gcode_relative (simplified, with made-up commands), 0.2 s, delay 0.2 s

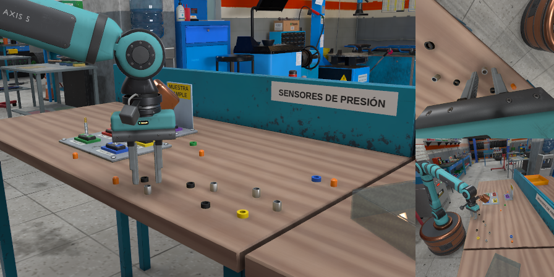R 719 -135 34, 0 0 -100, -96 27 0, 30. Camera 543 -873 296, 36 90 -25, 92 -38 -2

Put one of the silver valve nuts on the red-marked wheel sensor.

G91 G1 X0.4 Y-0.2 Z-5.4
